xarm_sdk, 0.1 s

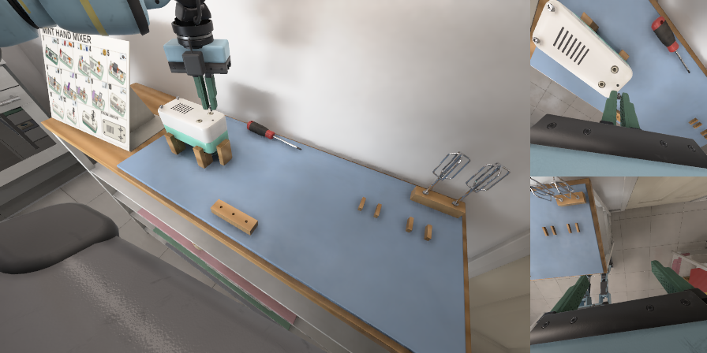R 417 -350 297, -1 0 -100, 0 -100 0, 110. L 530 333 190, -1 -1 -100, 37 -93 0, 8. Base. Head 25 48. Camera 187 33 426, 61 28 -74, 42 -91 0
right.set_servo_cartesian([417.2, -349.7, 297.2, -179.8, 0.3, 0.0])
right.set_gripper_position(850)
left.set_servo_cartesian([529.5, 333.3, 190.3, 179.9, 0.5, 21.4])
left.set_gripper_position(60)
base.move(0.0, 0.0, 0.0)
head.move(25.0, 48.0)

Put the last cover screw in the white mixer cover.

right.set_servo_cartesian([417.0, -349.8, 297.4, -179.8, 0.3, 0.0])
left.set_servo_cartesian([534.6, 336.0, 176.4, 180.0, 0.1, 22.8])
left.set_gripper_position(0)
base.move(0.1, 0.0, 0.0)
head.move(24.9, 48.0)
